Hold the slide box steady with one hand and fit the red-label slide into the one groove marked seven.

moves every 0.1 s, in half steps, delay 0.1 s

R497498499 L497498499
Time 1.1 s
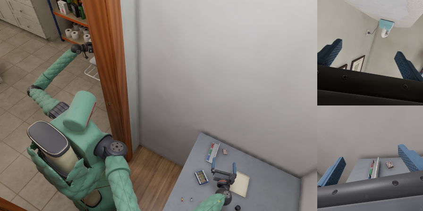C552 R625793375524509597597501476110e505767259 L397795640581521555443505582110e268845540

R497496499 L497496499
R497488499e503492501 L497490499e501490502
R499480498e503482501 L497480499e501482502
R499472498e503474501 L497472499e501472502
R497464499e503468501 L499464498e501466502
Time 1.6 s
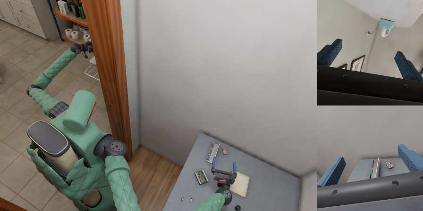C552 R625791375524509597597501476110e505764259 L397792640581521555443505582110e268842540

R497456499e503462501 L499458498e501460502
R497450499e503456501 L497450499e501454504
R497448499e503456501 L497450499e501454504
R497450499e503456501 L497452499e501454502
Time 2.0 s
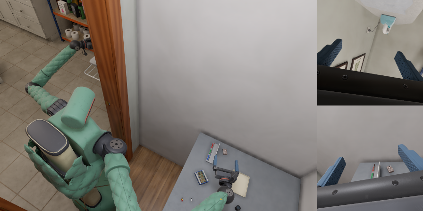C552 R625782375524509597597501476110e505755259 L397783640581521555443505582110e268833541

R499452498e503456501 L497452499e501454502
R499454498e503456501 L497454499e501456502
R497454499e503458501 L499456498e501456502
R497458499e503460501 L499458498e500458500
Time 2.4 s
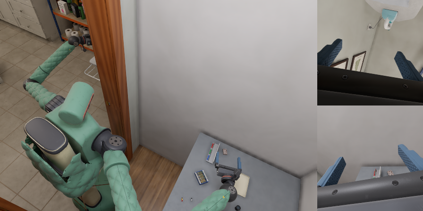C552 R625772375524509597597501476110e505746259 L397773640581521555443505582110e268823541

R497456499e504458500 L497456499e501458502
R497456499e504458500 L497458499e500460500
R497454499e503456501 L497454499e501456502
R499456498e504460500 L497456499e501458502
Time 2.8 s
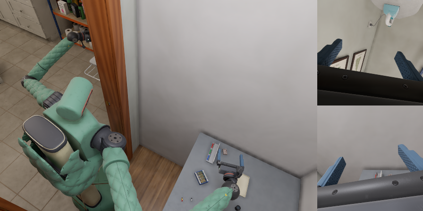C552 R625763375524509597597501476110e505737259 L397765640581521555443505582110e268814541

R499454498e504458500 L497454499e501456502
R497454499e504456500 L497454499e500456500
R497456499e503456501 L497456499e500456500
R497454499e503456501 L497456499e501456502
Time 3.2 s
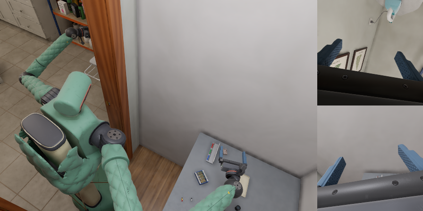C552 R625754375524509597597501476110e505727259 L397755640581521555443505582110e268805541

R497454499e503458501 L497454499e501456502
R497452499e503456501 L499452498e501454502
R497454499e504456500 L499454498e500456500
R499454498e505456502 L497454499e500456500
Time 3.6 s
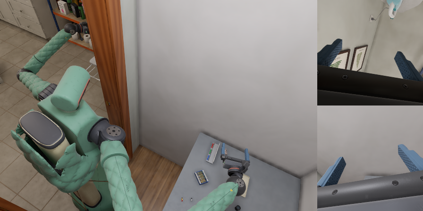C552 R625745375524509597597501476110e505718259 L397746640581521555443505582110e268796541

R499452498e505454502 L497452499e501454502
R497454499e503454501 L497454499e500454500
R497452499e503456501 L497454497e500454500
R497450499e503456501 L497452497e501454502
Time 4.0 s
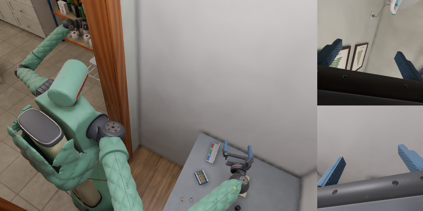C552 R625736375524509597597501476110e505709259 L397737640581521555443505582110e268786541

R497454499e503456501 L497456499e501456502
R497458499e503458501 L497458499e501458502
R497456499e503460501 L497456499e501458502
R497456499e503460501 L497456499e501458502
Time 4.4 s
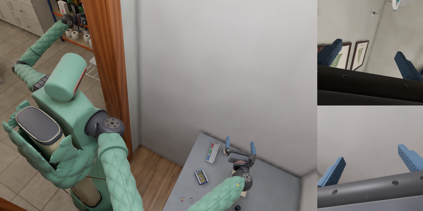C552 R625726375524509597597501476110e505700259 L397728640581521555443505582110e268777541

R497462499e504462500 L497462499e502462499
R497468499e506464500 L497470499e501466497
R497476499e504472500 L497476499e501474497
R499488498e505486502
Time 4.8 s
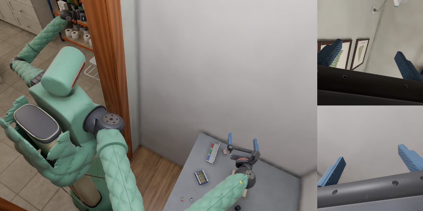C552 R625719375524509597597501476110e505692259 L397721640581521555443505582110e268770540

L499494498
R497496499
L497494497
hold
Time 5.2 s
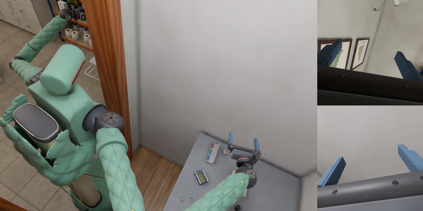C552 R625719375524509597597501476110e505692259 L397720640581521555443505582110e268770540

hold
R498516507496500501460 L522518485498508490460
R500538517493502503460 L548542470496514478460
R504558526491502504460 L569568456492520469460
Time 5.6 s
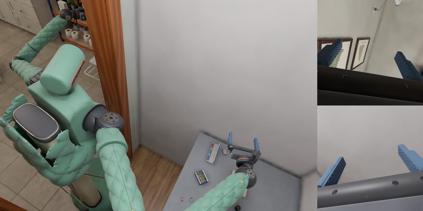C552 R625721376524511597597501476110e507691259 L400722638583517552446508584110e271777539

R505568530489502504460 L575574445490522465460
R502576533487504505460 L575580434486522460460
R501580534485504506460 L569580425480522456460
R501580534487504505476 L557578421473520455500
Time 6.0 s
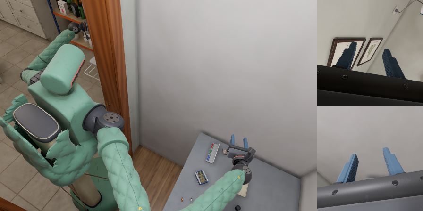C552 R626737383525520595596502474031e514691262 L416739626592498538464528589033e285805530

R500578532487504505500 L546572420468516457500
R500578532485504506500e546492525 L535568420464514458500
R498580533485504506500e550492528 L526568419460512458500
R497580536486504503500e549500526 L513562424457510461500
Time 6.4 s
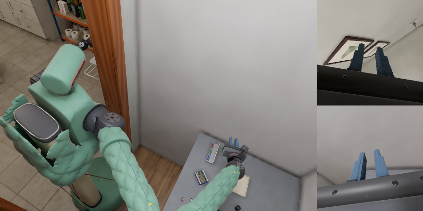C552 R627755390527531591596504471018e522691267 L426755609592476531487557581024e300831510

R496578534486504503500e550504528 L505560427455508462500
R496580534485504506500e552506529 L499560427453506463500
R495580532485504506500e553510531 L495558427452506465500
R495582532486504503500e553512531 L488560425452506465500
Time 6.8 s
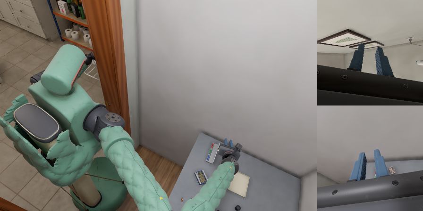C552 R627773398528540587595504468018e532693272 L428768593585463537510581557024e308844484

R495582532486506503500e554516533 L484564427453504467500
R494580533486506503500 L479568426451502468500
R493578531486506503500 L477570425451500470500
R492582529486506503500 L475580420448498473500
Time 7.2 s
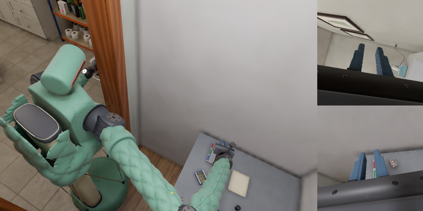C552 R626791404529549582593503464018e542697278 L425782578577459549532591525024e312849453

R492582529486506503500 L472586414449498475500
R490580530488506503500 L472590412451498481500
R491580532488506503500 L475592409454500486500
R491578527488506503500 L477590410457502495500
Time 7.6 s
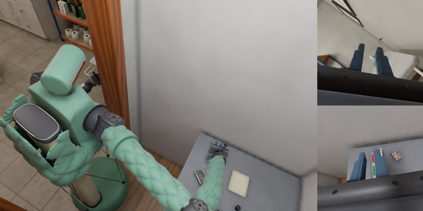C552 R625809411532557576592502460018e552704285 L420801559570468564547588493024e307843422

R489578526488506503500 L478592406458504502500
R488564524490504502500 L480594400459510505500
R490546517492504501500 L485586403462514508500
R495524509 L488576410466514511500
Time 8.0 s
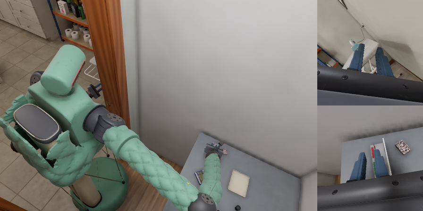C552 R624824416533563570590500457018e560710292 L416820539573489568545582464024e285827412

L490562425472512511500
L494534457486508508500
L498510484495504504500
L499498498
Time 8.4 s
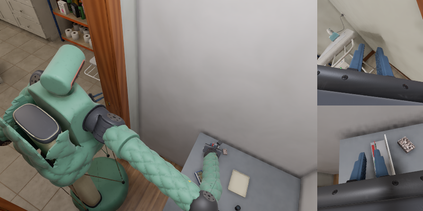C552 R623826417534564569590500456018e561711293 L415831526577505563537577449024e270817419

hold
hold
hold
R496494500
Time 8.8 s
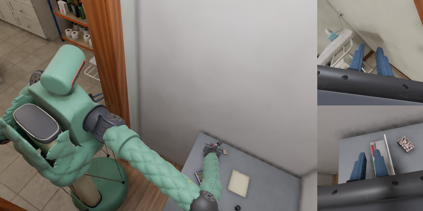C552 R624827417534564569590500456018e561711293 L415831526578505563536578449024e270817419

R496490500 L496496501
hold
hold
L497498499
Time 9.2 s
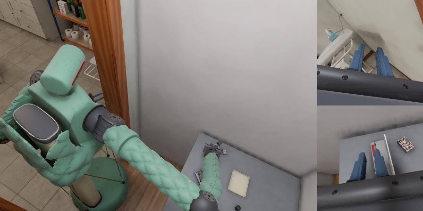C552 R623826417534564569590500456018e560710293 L415831526578505563536578449024e270817420

hold
L497500497
L495518472491504504500
L492540441480510508500e434450556
L491558411473516513500e413430584
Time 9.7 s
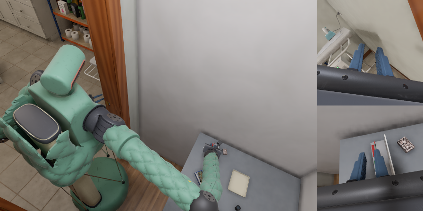C552 R623826416534564569590500456018e560710293 L414835520579512560532575442024e263812424

L490566392467520515500
R497496499 L492568376464522518500
L496560375466522518500
L502554370465522516500
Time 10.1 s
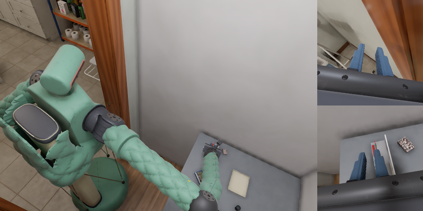C552 R623826417534564569590500456018e560710293 L413849496584534542515561422024e249798445

L513544370466522511500
L534536373467524509500
L555528377469524508500
L576518393468524506500e566580579
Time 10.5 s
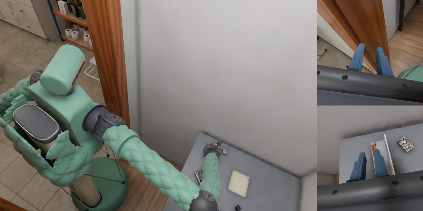C552 R623826416534564569590500456018e560710293 L420857469586548520498541409024e251801463

L594506405469524504500e580598535
L604496416473522502500e594606504
L614490418477524503500e611610510
R497496499 L613484421480524504500e624608526
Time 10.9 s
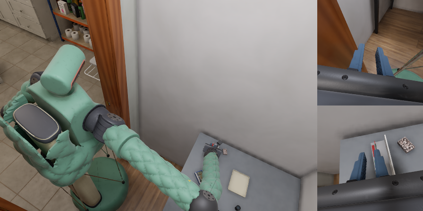C552 R623826416534564569590500456018e560710293 L441858450586552497483523404024e270822466

L607480423483522505500e629600533
L605476422485522506500e635592522
L602472416486522508500e645588507
L599470413488522509500e649580495
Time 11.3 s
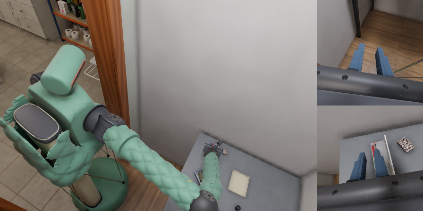C552 R623826417534564569590500456018e560710293 L464854434581554478468511406024e296841469

L595468413490520508500e651570485
L594466411493520509500
L591464408496520510500
L589462409496518510500
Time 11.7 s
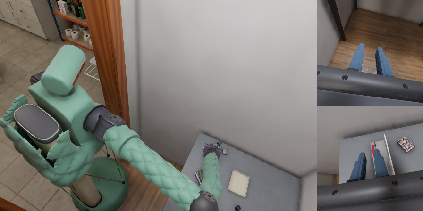C552 R623826416534564569590500456018e560710292 L484849415573559465454503411024e327854464

L586462408498518512500
L585462406498518512500
L578462409501516513500e650512445
L568464417502514510500e635502444
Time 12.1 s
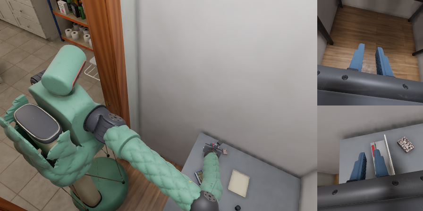C552 R623826417534564569590500456018e560710292 L502842395563564456444498417024e358859454

L555468433501512508500
L529482460500508506500
L507490486
L497496499
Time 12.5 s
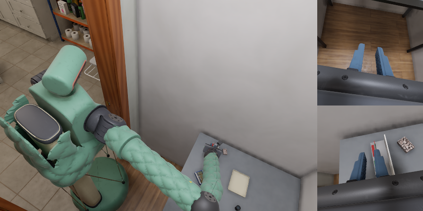C552 R623826417534564569590500456018e560710292 L510838386557567453439496421024e372858449

hold
R497498499
R506512504
R516526513
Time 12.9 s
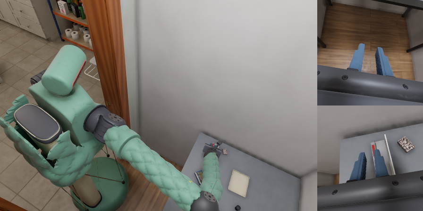C552 R624827417534564569590500456018e561711293 L510838386557567452439496421024e372858449

R520534518
R519536516
R515532516
R509526512
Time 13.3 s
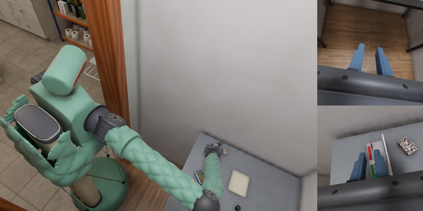C552 R628835420533564569590500456018e565718297 L510838386557567452439496421024e372858449

R505520507
R502514506
hold
R498498501
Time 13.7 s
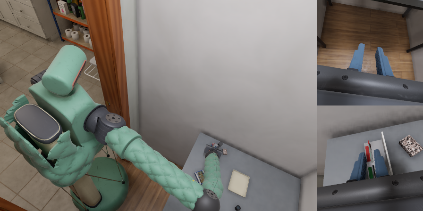C552 R629839422533564569590500456018e566722298 L510838386557567453439496421024e372858449

hold
hold
R500494500499500498495
hold
R498494501500500500496
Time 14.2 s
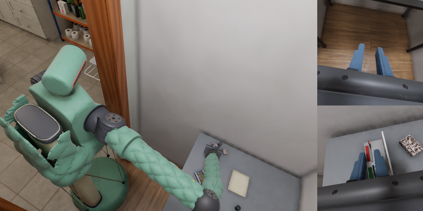C552 R629839422534564569590499456013e566722298 L510838386557567452439496421024e372858449

hold
R497494499500500500497
hold
hold
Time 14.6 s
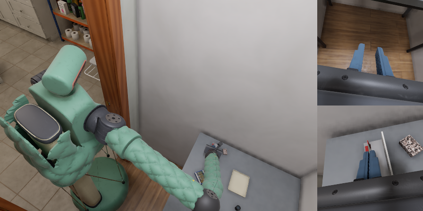C552 R629839422534564569590500456001e566722298 L510838386557567452439496421024e372858449

hold
R498480501
R497466499
R495460498
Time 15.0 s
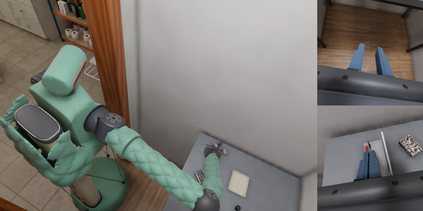C552 R629837422534564569590500456001e565720298 L510838386557567452439496421024e372858449

R491460499500496500500
R491460499500494500497
R492462497500494500500
R493462498500494500500
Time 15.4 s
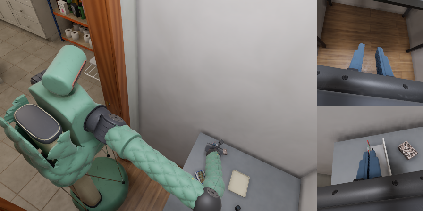C552 R628830421532564570591500459000e565712297 L510838386557567452439496421024e372858449

R483460494500490500500
R453460480501478502500e486448493
R423462464501466502500e477442485
R407468455501462502500e470446479
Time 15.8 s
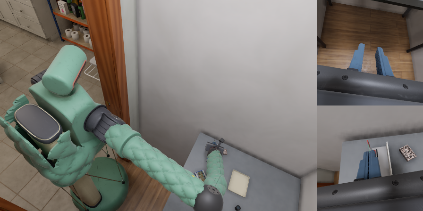C552 R622823418523564573595501470000e561701295 L510838386557567452439496421024e372858449

R401480451501460502500e474454484
R398490450501460502500e479462489
R400492449501460502500
R398496448501458504500
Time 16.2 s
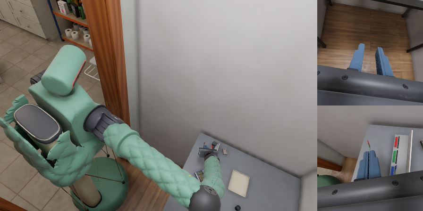C552 R601819408501564577600501497000e555690292 L510838386557567452439496421024e372858449

R398500448501458504500
R397508446501458502500
R399514445501458502500
R401518447501460504500
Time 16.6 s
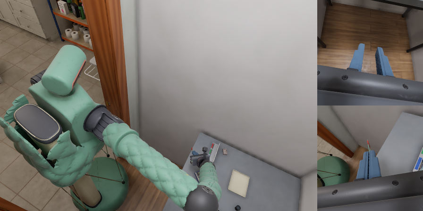C552 R581820397478564574596502527000e551685290 L510838386557567452439496421024e372858449

R401522445501458502500
R401528447501458502500
R401532447499458503500e520508518
R401538445499458503500e526514522
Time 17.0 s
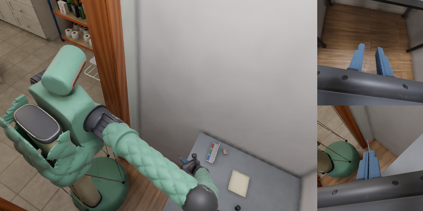C552 R561825386457563565584503554000e552684292 L510838386557567452439496421024e372858449

R408538446501460502500
R408538448501462502500
R404538454499464503500
R397534474499478503500
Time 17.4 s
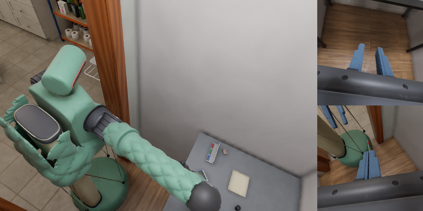C552 R539835374438562548564504577000e557687295 L510838386557567453439496421024e372858449

R400526499
R416516520
R438506529
R467500520
